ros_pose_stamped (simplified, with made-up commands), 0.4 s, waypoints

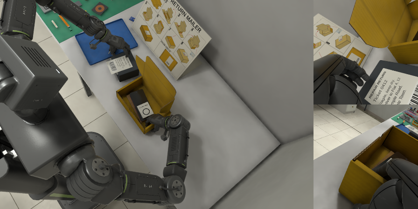R 396 -116 775, -28 -3 -96, -12 99 0, 17, tips 13 24 105, 17 54 106, 3 54 105, -11 55 102, -23 56 92. L 479 257 864, 5 -17 -98, -74 66 -15, 49, tips 13 -9 105, 18 -71 105, 3 -70 105, -10 -71 102, -23 -69 93. Base. Camera 121 -323 1934, 30 23 -93, 79 -60 11
right_pose: {position: {x: 0.3960, y: -0.1159, z: 0.7746}, orientation: {x: 0.062, y: -0.988, z: 0.007, w: 0.141}}
right_gripper: {position: 0.0175}
right_thumb: {thumb_x: 0.0127, thumb_y: 0.0242, thumb_z: 0.1045}
right_index: {index_x: 0.0173, index_y: 0.0544, index_z: 0.1056}
right_middle: {middle_x: 0.0034, middle_y: 0.0543, middle_z: 0.1050}
right_ring: {ring_x: -0.0108, ring_y: 0.0549, ring_z: 0.1023}
right_little: {little_x: -0.0231, little_y: 0.0564, little_z: 0.0918}
left_pose: {position: {x: 0.4793, y: 0.2575, z: 0.8640}, orientation: {x: 0.404, y: -0.910, z: 0.088, w: 0.010}}
left_gripper: {position: 0.0494}
left_thumb: {thumb_x: 0.0126, thumb_y: -0.0086, thumb_z: 0.1045}
left_index: {index_x: 0.0177, index_y: -0.0707, index_z: 0.1055}
left_middle: {middle_x: 0.0032, middle_y: -0.0704, middle_z: 0.1054}
left_ring: {ring_x: -0.0103, ring_y: -0.0711, ring_z: 0.1025}
left_little: {little_x: -0.0227, little_y: -0.0694, little_z: 0.0932}
base: {forward: 0.0000, left: 0.0000, turn_left: 0.000}

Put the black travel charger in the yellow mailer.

right_pose: {position: {x: 0.3957, y: -0.1157, z: 0.7748}, orientation: {x: 0.062, y: -0.988, z: 0.008, w: 0.141}}
right_gripper: {position: 0.0173}
right_thumb: {thumb_x: 0.0125, thumb_y: 0.0239, thumb_z: 0.1047}
right_index: {index_x: 0.0173, index_y: 0.0542, index_z: 0.1056}
right_middle: {middle_x: 0.0034, middle_y: 0.0537, middle_z: 0.1048}
right_ring: {ring_x: -0.0107, ring_y: 0.0545, ring_z: 0.1022}
right_little: {little_x: -0.0231, little_y: 0.0561, little_z: 0.0918}
left_pose: {position: {x: 0.5061, y: 0.3663, z: 0.8002}, orientation: {x: 0.272, y: -0.962, z: 0.005, w: 0.001}}
left_gripper: {position: 0.0488}
left_thumb: {thumb_x: 0.0126, thumb_y: -0.0102, thumb_z: 0.1045}
left_index: {index_x: 0.0177, index_y: -0.0701, index_z: 0.1055}
left_middle: {middle_x: 0.0032, middle_y: -0.0694, middle_z: 0.1054}
left_ring: {ring_x: -0.0103, ring_y: -0.0706, ring_z: 0.1025}
left_little: {little_x: -0.0231, little_y: -0.0735, little_z: 0.0921}
base: {forward: 0.0000, left: 0.0001, turn_left: 0.000}
